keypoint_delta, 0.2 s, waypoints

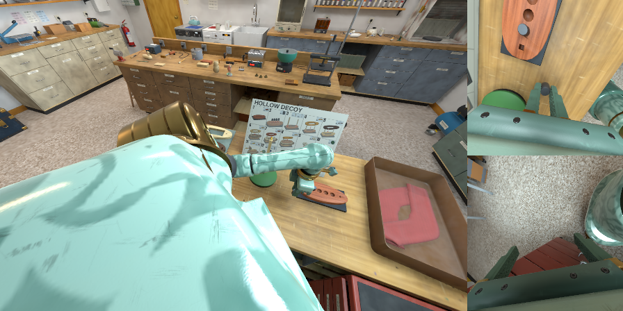R 105 750 -403, -25 89 -38, -25 31 92, 110. L 247 559 307, -1 100 -1, -24 -1 -97, 18. Base. Head 69 48. Camera 1484, 0 75 66, 100 0 0

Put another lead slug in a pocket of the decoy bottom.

R500500500 L561503512505501519499500485 B500500500
